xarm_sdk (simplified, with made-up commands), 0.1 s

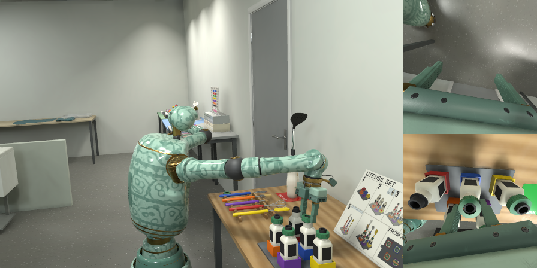R 527 -622 963, -13 -1 -99, 28 -96 -3, 42. L 196 677 964, 0 0 -100, 0 100 0, 110. Base. Camera -64 -1811 1502, 17 97 -16, 98 -18 -5
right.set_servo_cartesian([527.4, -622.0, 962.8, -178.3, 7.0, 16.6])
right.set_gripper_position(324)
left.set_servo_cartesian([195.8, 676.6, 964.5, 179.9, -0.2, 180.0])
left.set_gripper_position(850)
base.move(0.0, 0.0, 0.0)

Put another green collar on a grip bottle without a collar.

right.set_servo_cartesian([525.6, -622.2, 961.3, -179.5, 2.6, 16.5])
right.set_gripper_position(247)
left.set_servo_cartesian([195.7, 676.6, 964.5, 179.9, -0.2, 180.0])
base.move(-0.1, 0.1, 0.0)
